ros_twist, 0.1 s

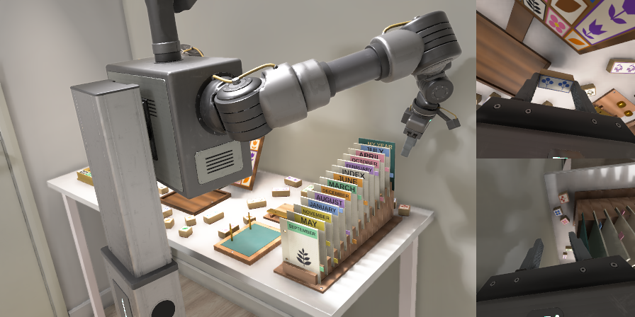R 654 -230 1019, 10 39 -92, -94 -27 -21, 51. L 367 281 894, -7 -2 -100, 55 -84 -2, 62. Base. Camera -401 -918 1452, 52 78 -33, 81 -58 -11

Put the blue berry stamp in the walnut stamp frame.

right_twist: {linear: {x: 0.003, y: 0.001, z: -0.117}, angular: {x: 0.00, y: 0.00, z: 0.00}}
right_gripper: {position: 0.051}
left_twist: {linear: {x: -0.090, y: 0.119, z: -0.047}, angular: {x: -0.11, y: 0.03, z: -0.90}}
left_gripper: {position: 0.054}
cmd_vel: {linear: {x: 0.000, y: 0.000}, angular: {z: 0.00}}
